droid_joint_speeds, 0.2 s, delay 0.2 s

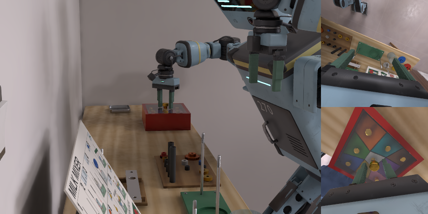R joints 97 105 -70 116 -86 85 -29, 328 -545 87, 0 0 -100, 66 -75 0, 44. L joints 27 118 37 115 -50 104 -140, 345 366 338, 0 0 -100, 0 100 0, 110. Torso joints 355. Base. Camera 913 1430 537, -27 -94 -22, -96 27 1

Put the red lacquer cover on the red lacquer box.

[0.02, 0.01, 0.10, 0.00, 0.05, 0.11, 0.00, 0.60, 0.00, 0.00, 0.00, 0.00, 0.00, 0.00, 0.00, 0.00, 0.000, 0.000, 0.000, 0.00]
